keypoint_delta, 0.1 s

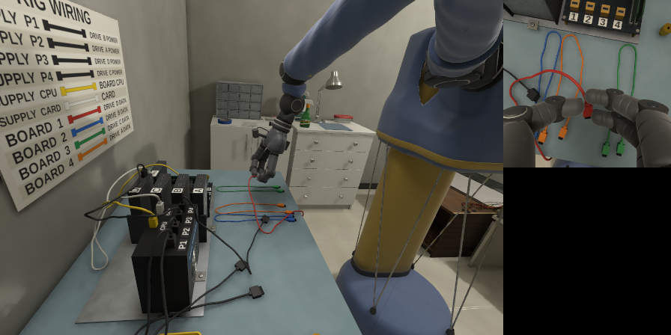R 46 342 681, -32 94 -9, -23 2 97, 4, tips 0 -15 158, 15 6 160, -15 16 160. Base. Camera 1231, 3 41 91, 100 -7 0

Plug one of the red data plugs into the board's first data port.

R504494489471490506477490498t500506498i500496498m500495498 B500500500
